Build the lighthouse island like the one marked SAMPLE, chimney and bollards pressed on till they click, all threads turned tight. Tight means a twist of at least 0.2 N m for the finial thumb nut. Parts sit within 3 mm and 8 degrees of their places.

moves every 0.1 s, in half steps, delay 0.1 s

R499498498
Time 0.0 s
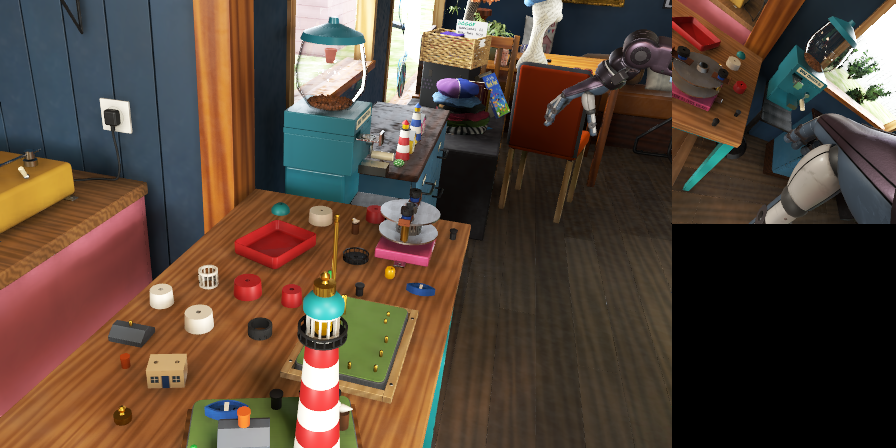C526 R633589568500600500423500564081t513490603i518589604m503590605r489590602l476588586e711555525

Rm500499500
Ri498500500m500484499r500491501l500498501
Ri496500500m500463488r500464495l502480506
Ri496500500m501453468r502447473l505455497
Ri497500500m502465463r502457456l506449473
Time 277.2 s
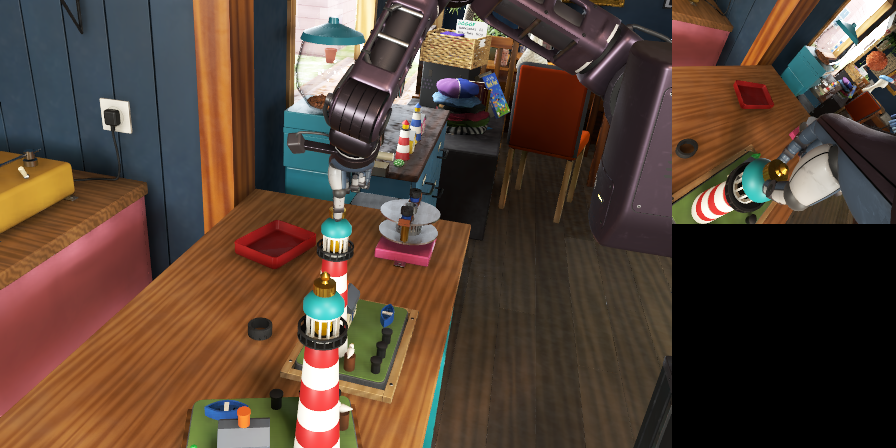C526 R506592454499600501497499600010t514524604i513556605m506538553r491536547l482535543e542508470

R502500499500406500500t500497500i501503500
R502500499500378500500t500495500i501504500e529480566
R504498499499372498500i500503500e532506603
R501498497500372500500t499497500m500499502r500500501l500500501e536532629
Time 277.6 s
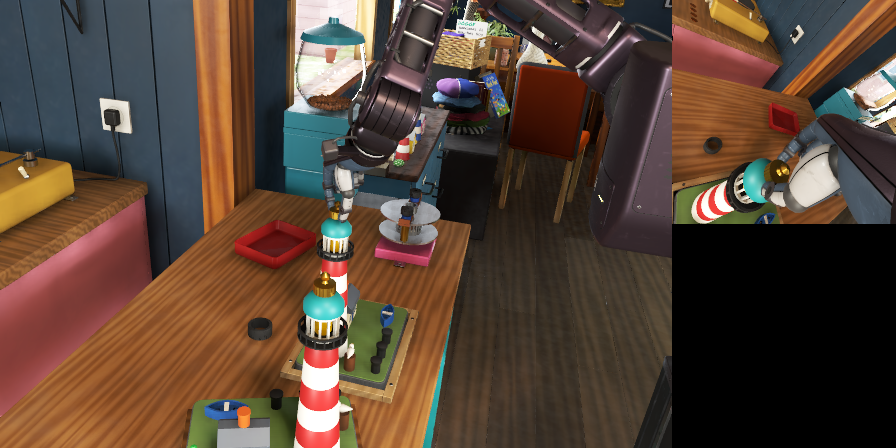C526 R506593454500600500447499585015t515521604i514559605m506538553r491536547l482535543e546505477

R500500500500374500500i499501500m500500505r500497503l500498504e548548638
R500500500500372500500t499499500m500499506r500498505e559558632
R502498499500374500500t499499500i500501500m499500505r500500504l500499502
R502498499501388502500t499499500i500501500m499500504r500500503l501499502
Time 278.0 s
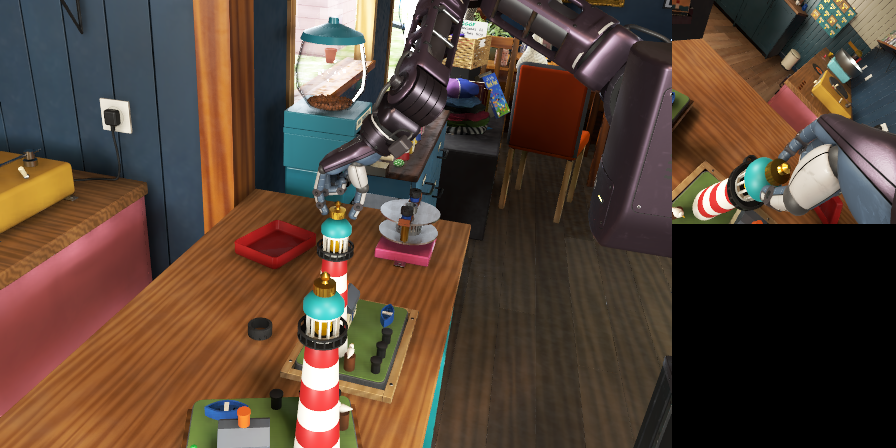C526 R506593454501600501401501513018t514518604i513561605m506537557r492534550l482533546e554512503

R501500496500400500500m500500503l501499502e527472512
R502500495499412498500m500500502r500500502l501499502
R497496497498436501500r500500502e496438451
R493494498499460503500l500500501
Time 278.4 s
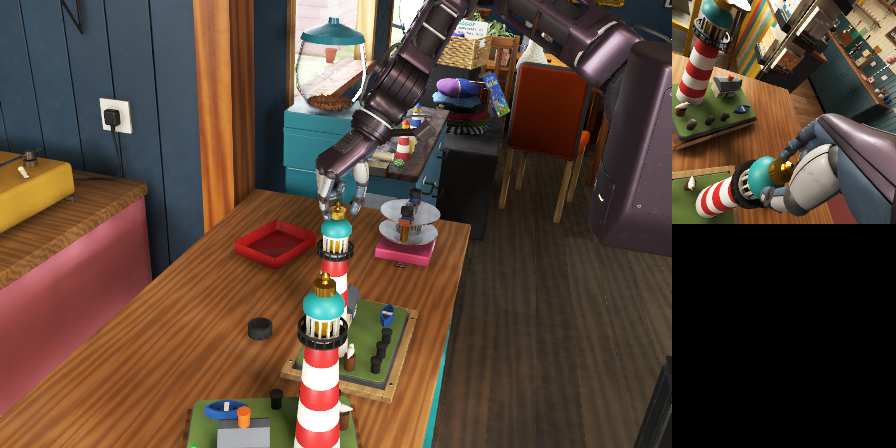C526 R507593454501600501420502440019t513517604i513562605m505536562r492534553l482532548e560505504

R495498498499468503500r500500501e504534530
R502500499498470501500r500500501
R503500501500468500500m500500501l500501501
R502498499500468500500
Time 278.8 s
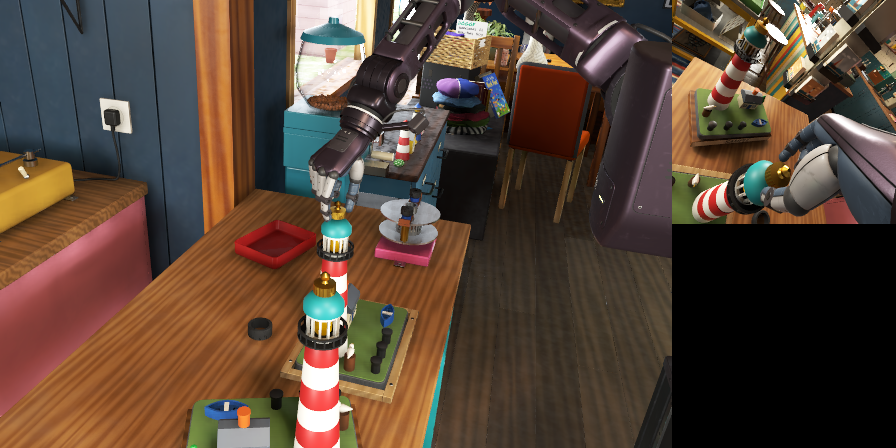C526 R506593454500600500434500425020t513517604i513562605m505537562r492534555l482532549e561511509

R501498496500468500500
R502500495500468500500t500504500i500496500
R501500496502444499500t500505500i500495500
R501500497502412499500i500495500e473574497
